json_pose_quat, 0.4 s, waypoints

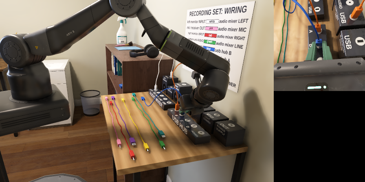R 570 -351 816, 23 68 -70, 95 -32 0, 15. Base. Camera 19 -835 1153, 52 79 -34, 84 -55 0
{"arm": {"position": [0.570, -0.351, 0.816], "rotation": [0.227, -0.749, -0.538, -0.314], "gripper": 0.015}, "base": [0.000, 0.000, 0.000]}

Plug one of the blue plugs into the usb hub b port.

{"arm": {"position": [0.569, -0.351, 0.804], "rotation": [0.226, -0.750, -0.538, -0.312], "gripper": 0.000}}
